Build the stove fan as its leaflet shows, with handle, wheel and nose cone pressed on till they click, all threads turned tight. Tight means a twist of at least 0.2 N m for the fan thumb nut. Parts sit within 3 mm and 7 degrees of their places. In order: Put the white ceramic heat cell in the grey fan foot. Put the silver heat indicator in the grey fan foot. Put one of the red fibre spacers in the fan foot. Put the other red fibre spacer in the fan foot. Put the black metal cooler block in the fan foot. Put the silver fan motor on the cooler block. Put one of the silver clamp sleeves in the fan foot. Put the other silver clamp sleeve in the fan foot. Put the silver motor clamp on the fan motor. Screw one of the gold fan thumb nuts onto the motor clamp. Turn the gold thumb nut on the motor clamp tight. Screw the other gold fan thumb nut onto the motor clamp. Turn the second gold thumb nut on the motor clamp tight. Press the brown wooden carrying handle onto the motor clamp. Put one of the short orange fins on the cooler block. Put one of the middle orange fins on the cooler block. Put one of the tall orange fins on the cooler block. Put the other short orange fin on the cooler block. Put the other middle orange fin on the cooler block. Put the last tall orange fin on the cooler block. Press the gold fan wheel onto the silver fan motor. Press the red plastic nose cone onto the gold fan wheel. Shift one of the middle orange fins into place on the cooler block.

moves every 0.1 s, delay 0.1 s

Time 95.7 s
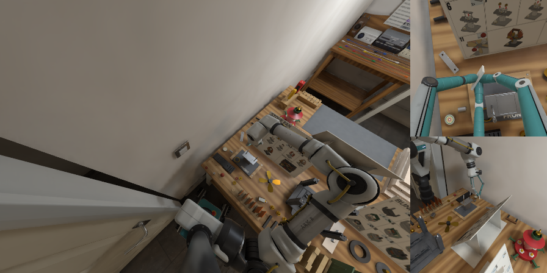C562 R584711347533589531496534406000t500492699i504504699m496503699e605603260

R486475456532540500500e485470483
R487486457530534501500e486479491
R489505462527529502500e482489506
R490522469524524503500e480501522
R492538478519518502500e482516536
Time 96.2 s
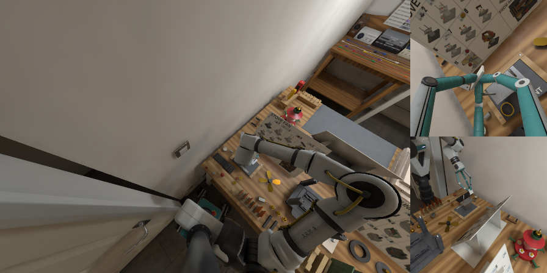C562 R581706331550574546457567440000t500492700i504503699m495503699e598594259

R494548485513512502500e486527542
R496546492e489531538
R497537495
R498523498501501500500
hold
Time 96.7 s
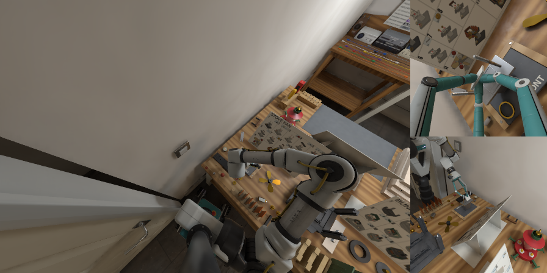C562 R580723327554569548450572453000t500492700i504503699m495503699e594604272

hold
hold
hold
R498502499
R498506498501499500500t499517493i486487493
R498507498
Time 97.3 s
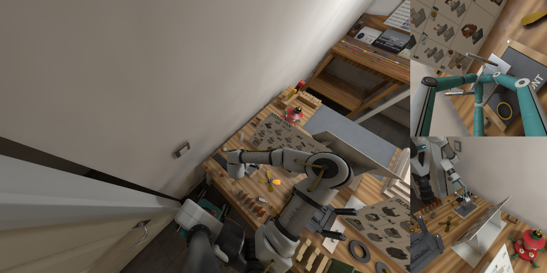C562 R580725327554569549450573453000t500492699i504503699m495503699e594605274

R499507499
R499504499
hold
R499500500
R498500501
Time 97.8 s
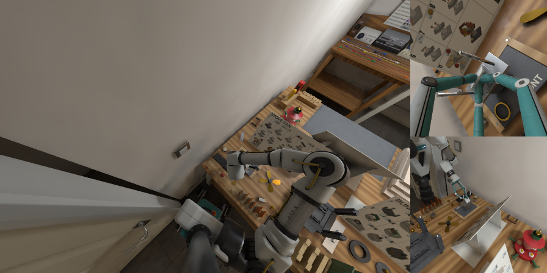C562 R580727327553568550450573453000t500492699i504503699m495503699e594607275

R499499501
hold
hold
R499499500t499513495i490490495m511489494
Rt500504498i497497498m504496498
Rt500499500i501500500m499500500
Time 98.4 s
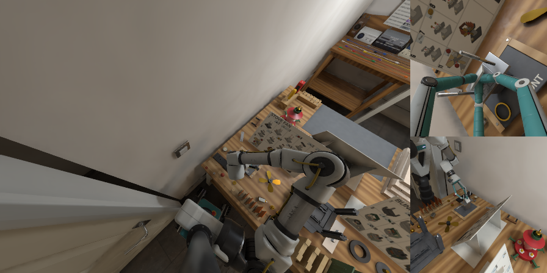C562 R580727327553568549450573453000t500491699i505503699m495503699e594607275

Rt500499500i501501500m499501500
Rt500499500i501501500m498501500
Rt500498500i502501500m498501500
Rt500495500i507503500m493503500
Rt500490500i512506500m489506500
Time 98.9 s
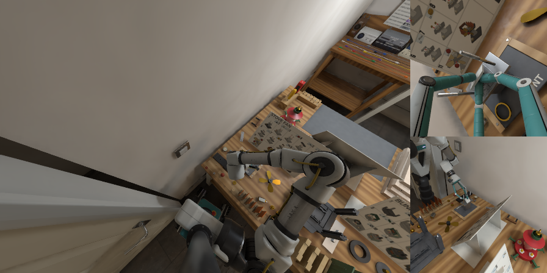C562 R580727327553569549450573453009t500487700i508505699m492505699e594607275

Rm490505500
hold
hold
hold
Rt500498500i503501500m497502500
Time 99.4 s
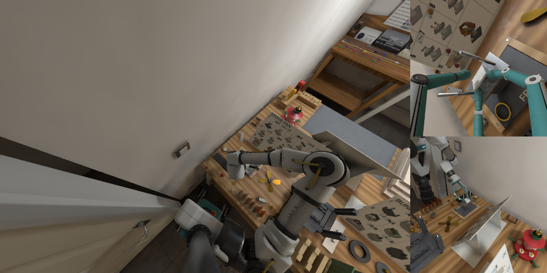C562 R580727327553569549450573453029t500479700i518511699m482510699e594607275

Rt500492500i507504500m492504500
Rt500489500i510505500m490506500
hold
hold
hold
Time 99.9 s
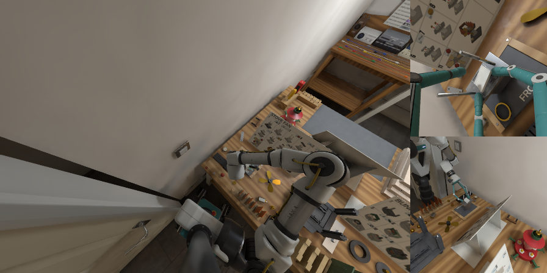C562 R580727327553568549450573453052t500467700i528516699m472517700e594607275

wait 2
R498499501
R496499502
R495500503
R495500504
R497499504496500504500e508497492
